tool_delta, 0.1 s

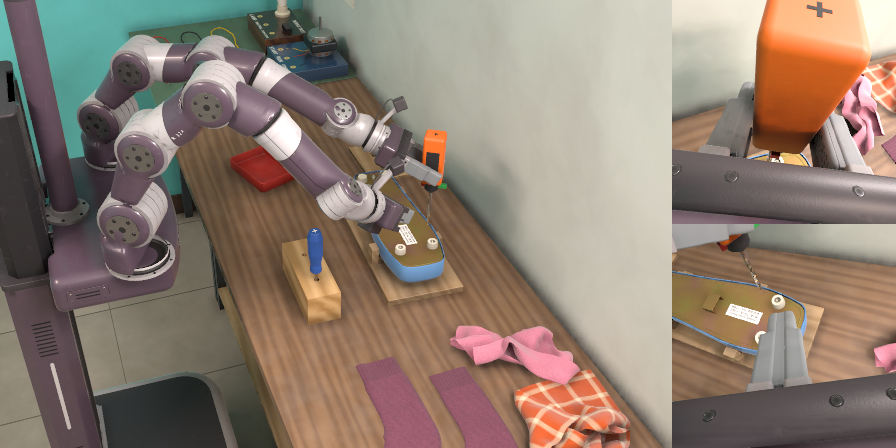R 139 971 1323, 57 59 57, 70 1 -72, 0. L 207 947 1443, 88 43 -20, -22 -1 -98, 46. Base. Camera 1206, 0 60 80, 100 -1 0

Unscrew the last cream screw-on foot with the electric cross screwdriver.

R523499548508504494500 L494483486485500507490 B500500500
